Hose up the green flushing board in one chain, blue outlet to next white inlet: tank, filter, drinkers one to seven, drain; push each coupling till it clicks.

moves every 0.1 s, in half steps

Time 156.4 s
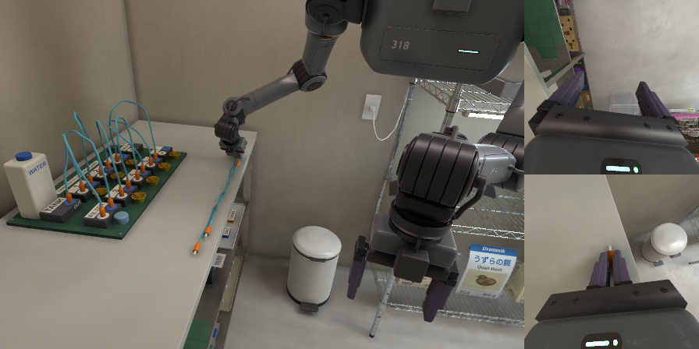C528 R480643556516575565597500476012e540551529 L550593332500600500595500469094e616559389

hold
hold
R496474496493506507500
R486448491484514518500
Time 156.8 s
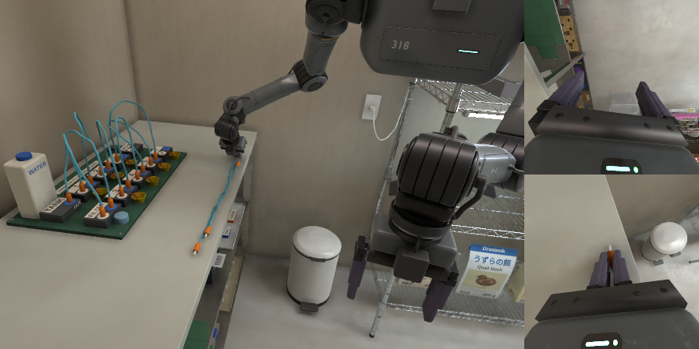C528 R480643555516575564597501475012e542552528 L550593332500600500595500469094e616559389

R466444485477524531500
R442450478470534541500
R421462471464538549500e484560426
R413474468462540550500e464548437
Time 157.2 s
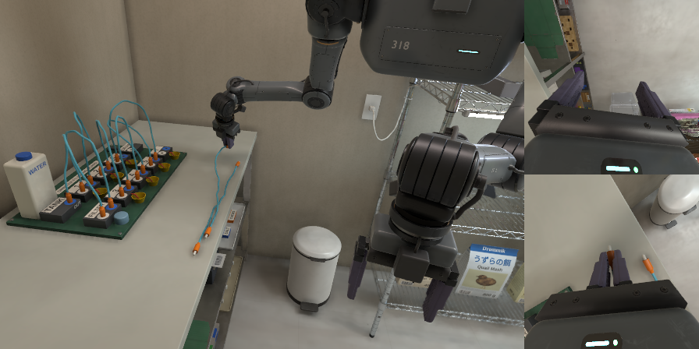C528 R468630550503591541584520450012e546563515 L550593332500600500595500469094e616559389

R406476469462540550500
R404478468462540550500
R403476466461538552500
R404474468461538552500
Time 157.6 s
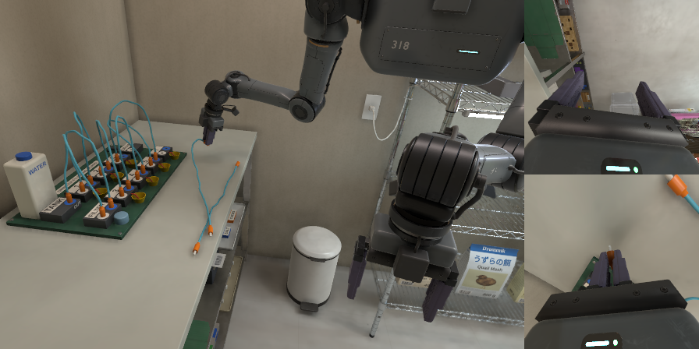C528 R447625543475595516555528421012e536570503 L550592332500600500595500469094e616559389

R406472469462540550500
R404472470462540550500
R400482475462538550500e468518444
R401498479465536548500
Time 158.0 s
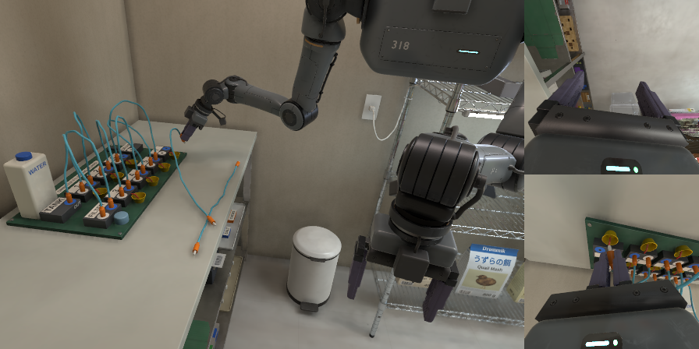C528 R426620537443582502519515403012e529574493 L550593332500600500595500469094e616559389

R413522485473530538500
R428538492481522527500
R452536496488512517500
R473524498494506508500
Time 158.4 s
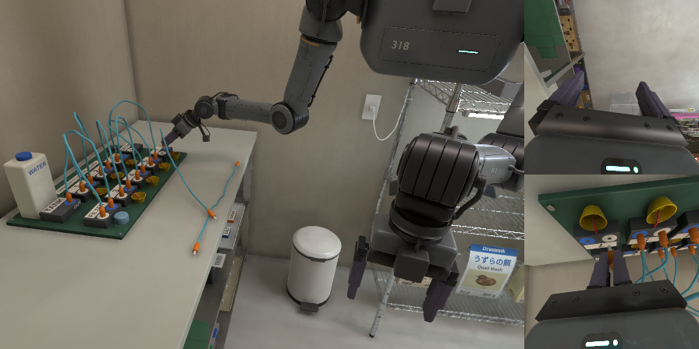C528 R411625534428569501501501400012e522575487 L550593332500600500595500469094e616559389

R489516500
R494508500
R497502500500500500500
hold
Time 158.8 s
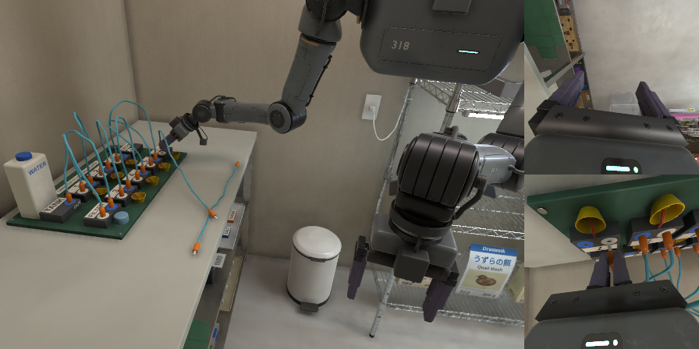C528 R408628534426567501499500400012e520574488 L550593332500600500595500469094e616559389

hold
hold
hold
R503506500496500501500
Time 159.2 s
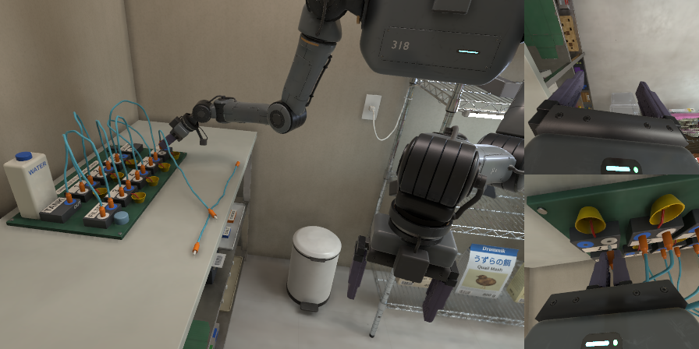C528 R408628534426567501499500400012e520574488 L550593332500600500595500469094e616559389

R506512500491500503500
R506518500493500501500
R504520499496500499500
R507524496499500496500
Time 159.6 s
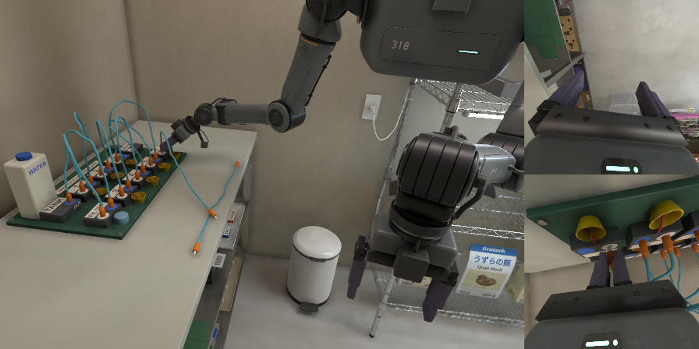C528 R409631534425566498499495400012e520574489 L550592332500600500595500469094e616559389

R514532495499500493500
R517538492497500491500
R520542489496500490500
R521546488496500487500
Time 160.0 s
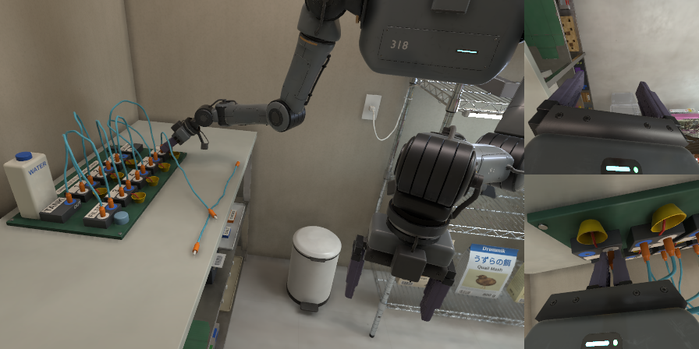C528 R409632535424565498499495400012e520574489 L550593333500600500595500469094e616559389

R526550486
hold
hold
hold
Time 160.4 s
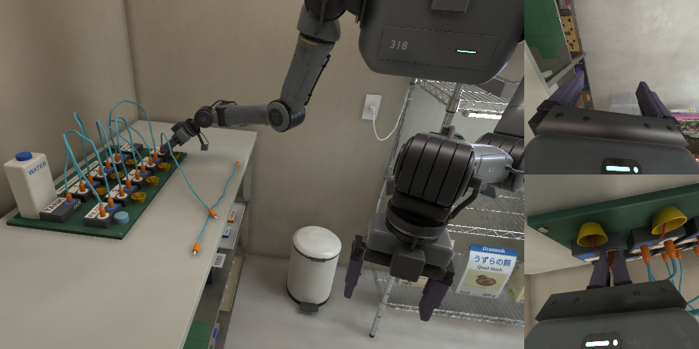C528 R409633535425566498498495400012e521574489 L549593333500600500595500469094e616559389

R513522493499500493500e492498497
R504506499500500497510e489498497
R501502501500500500509
hold
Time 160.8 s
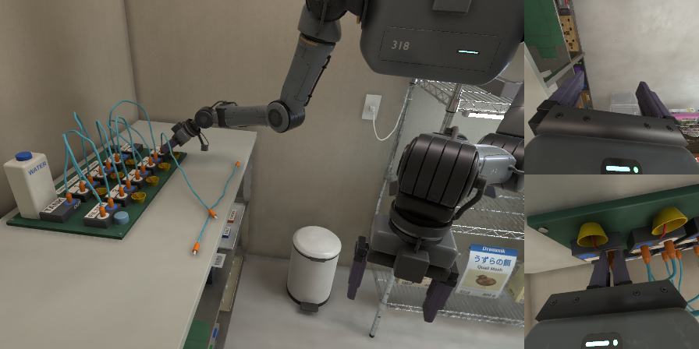C528 R409633535424565498499496400012e519574488 L550593332500600500595500469094e616559389

hold
hold
R500498500
R501496499
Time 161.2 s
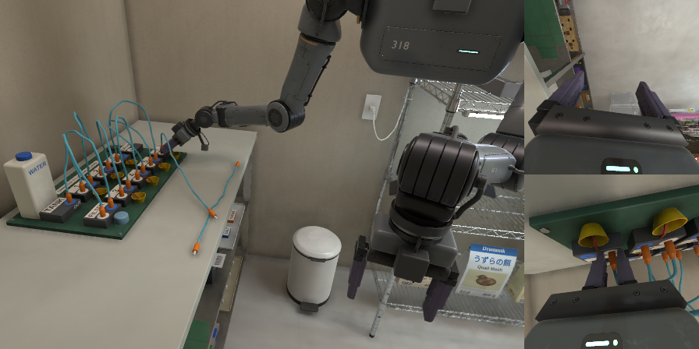C528 R409633535425566498498496400021e519574488 L550592332500600500595500469094e616559389

R521482496499500499500
R545468489497504497503
R566466464490512493500
R573472432480520488500
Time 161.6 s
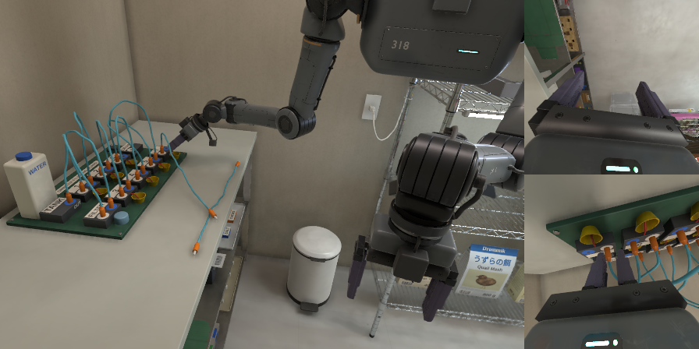C528 R420626529427569499492490401024e527577482 L550593332500600500595500469094e616559389

R572484405473528484500e545516392
R567498391469534480500e539506379
R564504382466536477500e534496383
R565504381466536471500e534488392
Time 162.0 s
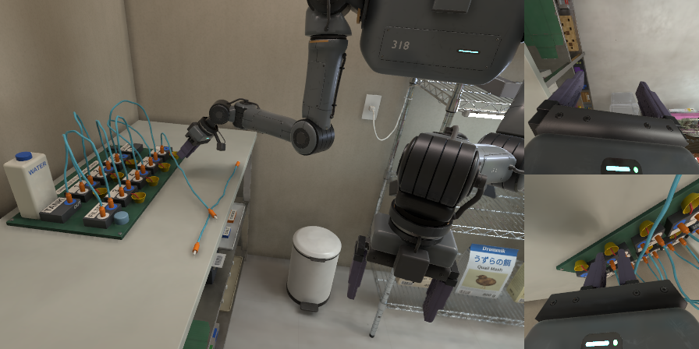C528 R435625506439579499464472411024e537578457 L550592332500600500595500469094e616559389

R568506381465536464500
R567506379464534460500
R567504379462532453500
R568502381461532446500
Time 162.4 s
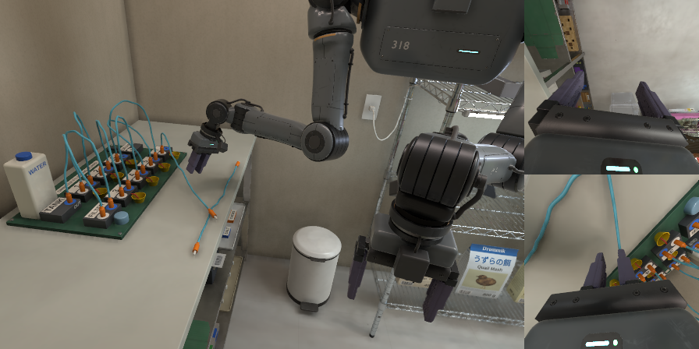C528 R450626480466593488434467433024e541574438 L550592332500600500595500469094e616559389

R570502382461530443500
R567502385461530443500
R562510392460530441500
R554518406461528443500
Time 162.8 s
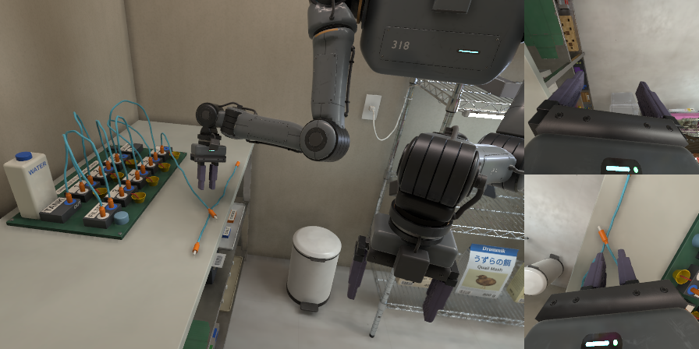C528 R464627456502593464410485458024e539570428 L550592332500600500595500469094e616559389

R535528438471520456500
R517534469479514470500
R509528489488508481500
R501516496493504490500
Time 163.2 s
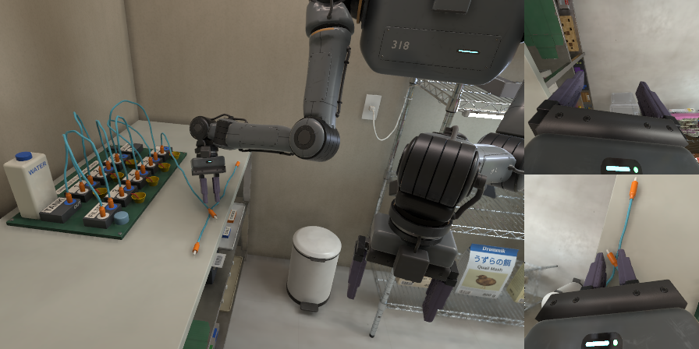C528 R468633450516586451405500468024e533569428 L550593332500600500595500469094e616559389

hold
hold
hold
R501520499501492501500
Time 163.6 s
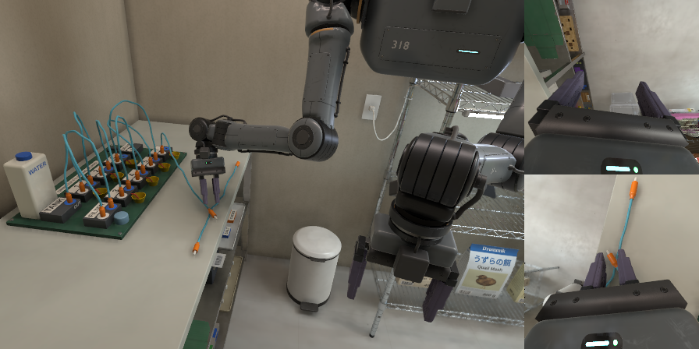C528 R468634450517585450405500467024e532569428 L550593332500600500595500469094e616559389

R503540497501486501500
R503542497501488501500
R500532500
R500518500
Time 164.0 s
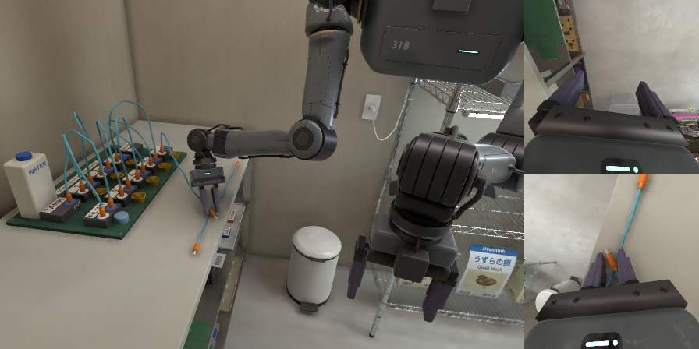C528 R468642449520586452408500461024e533571432 L550593332500600500595500469094e616559389

hold
hold
R500500500501500499476
hold
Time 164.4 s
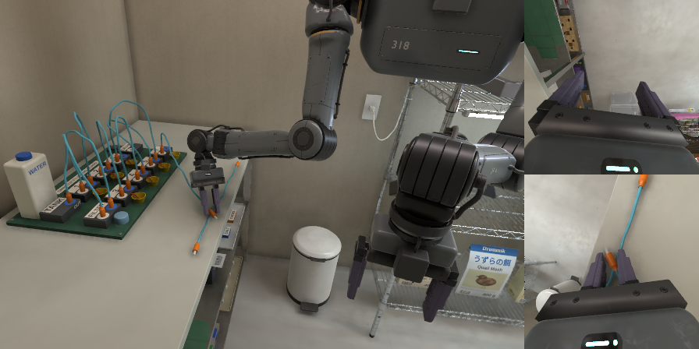C528 R469643449520586453408500461024e533572432 L550593332500600500595500469094e616559389

R500500500500500500500
hold
hold
hold
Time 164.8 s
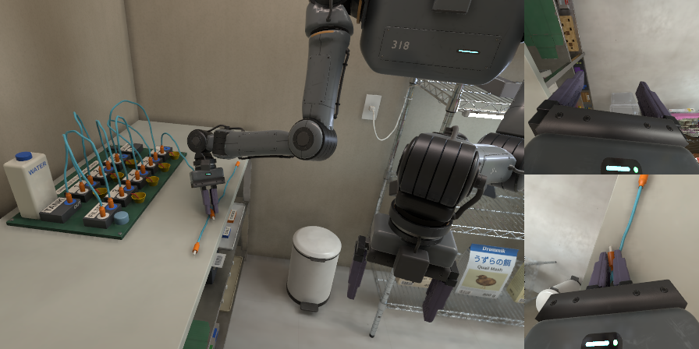C528 R469643449520586453408500461012e533572432 L550593332500600500595500469094e616559389

hold
hold
R497472503506498509500
R490444510514494517500
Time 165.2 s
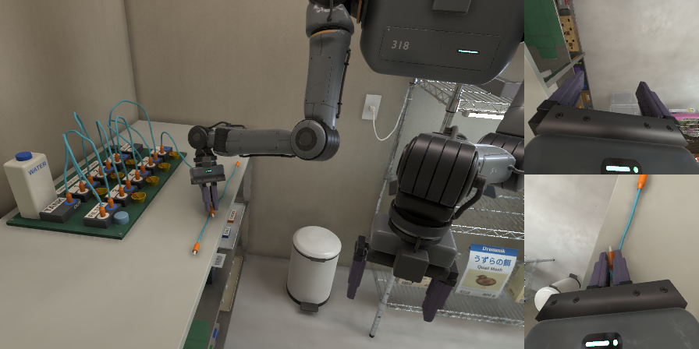C528 R468638450517588456408497460012e534571431 L550593332500600500595500469094e616559389

R471430528521492527500e526496492
R450428549526490533500e513504507
R428430567529488536500
R417436578529488539500
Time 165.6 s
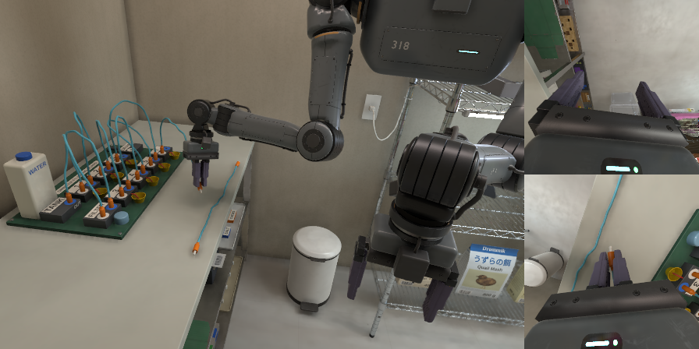C528 R456623462496597475415484450012e538572434 L550593332500600500595500469094e616559389

R411438584529488541500
R411436584531488540500
R413436582532488539500
R411440581533486537500
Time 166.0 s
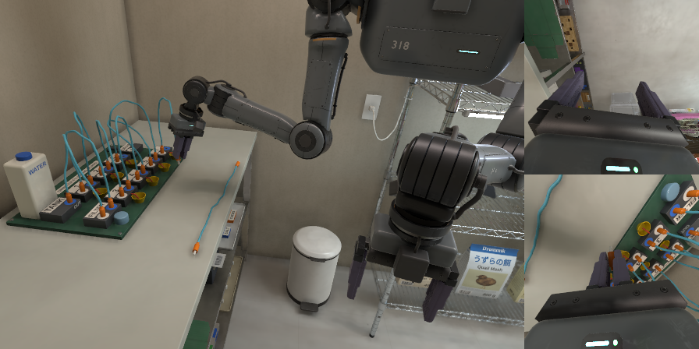C528 R439611478472596494425474439012e534577448 L550592332500600500595500469094e616559389

R407442582535484536500
R404442582538484533500
R403448581541482527500
R401456579545478523500
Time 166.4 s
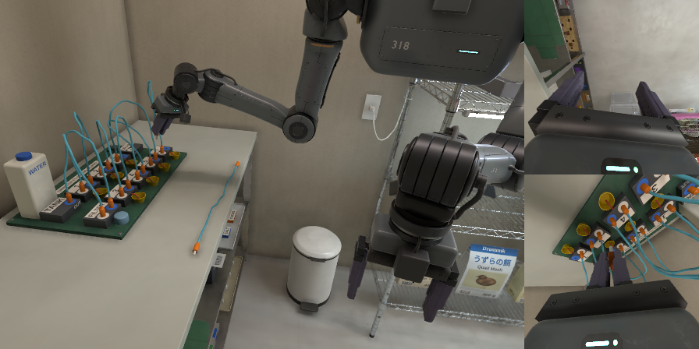C528 R418598495449585515440478423012e530578479 L550592332500600500595500469094e616559389

R397468578546476519500e455436689
R397482572545478515500
R410508562535484510500
R427536548523490506500
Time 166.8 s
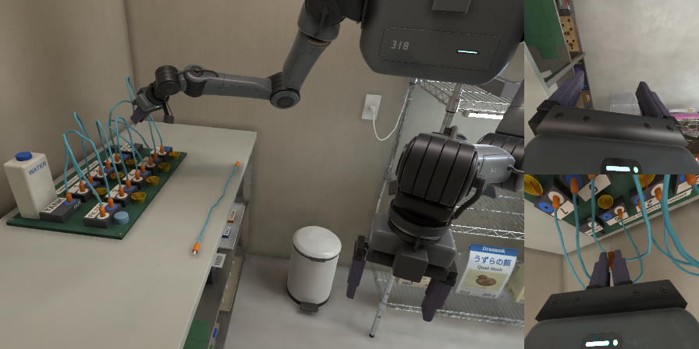C528 R396595511437571532455499411012e519563513 L550593332500600500595500469094e616559389

R444560535511496503500
R454572528504498501500
R460578525501500501500
R461580523e455492482
